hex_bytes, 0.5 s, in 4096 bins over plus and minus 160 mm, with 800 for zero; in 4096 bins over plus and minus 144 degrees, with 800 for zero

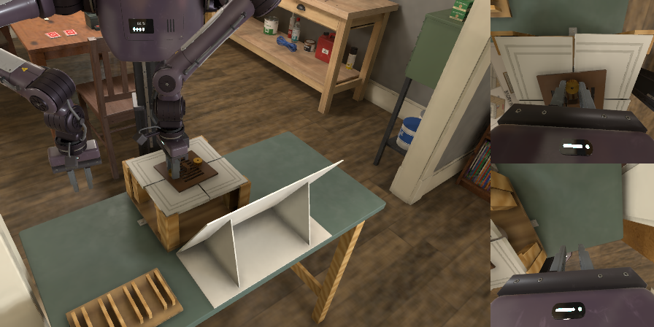R -368 684 721, 0 100 1, -90 1 -43, 23. L -148 690 807, 0 100 0, -52 0 86, 24. Base. Camera 846, 5 62 78, 100 -8 0

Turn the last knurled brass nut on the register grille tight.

7FC8017FF800800800C9A80081A7F48037FF82ADD4800800800
